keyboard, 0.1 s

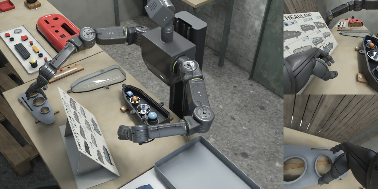R -610 1260 1386, 0 100 0, -100 0 4, 81, tips 13 -9 103, 20 89 104, 5 88 105, -8 33 55, -18 32 50. L -90 1194 1063, 18 84 51, 94 0 -33, 24, tips 13 -21 105, 20 -58 106, 5 -57 105, -8 -34 55, -18 -32 50. Base. Camera 1311, -2 67 74, 100 3 0

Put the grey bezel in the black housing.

R> f5
